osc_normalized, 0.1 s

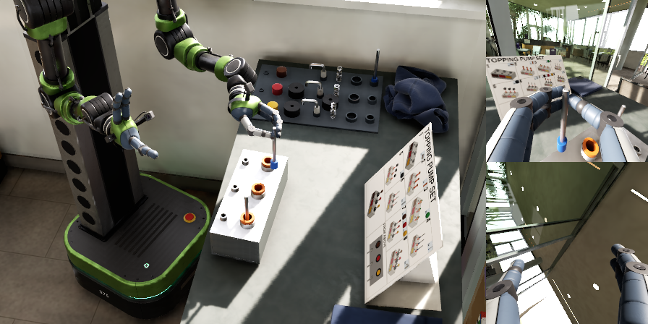R 491 -375 508, 68 -24 69, -65 24 72, 126, tips 0 -75 146, 12 74 147, -12 74 147. L 629 -28 274, 95 -30 -12, -30 -95 0, 4, tips 0 9 145, 12 -12 146, -12 -12 146. Base. Camera 1338 -1191 1551, -40 58 -71, 84 55 -3

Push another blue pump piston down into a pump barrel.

[0.000, -0.002, -0.001, 0.000, 0.000, 0.000, -1.00, 0.000, 0.000, 0.000, 0.000, 0.000, 0.000, 0.000, 0.000, 0.000, -0.006, -0.082, -0.026, -0.002, -0.002, -0.020, 1.00, 0.000, 0.000, 0.000, 0.000, 0.000, 0.000, 0.000, 0.000, 0.000, 0.000, 0.000, 0.000]
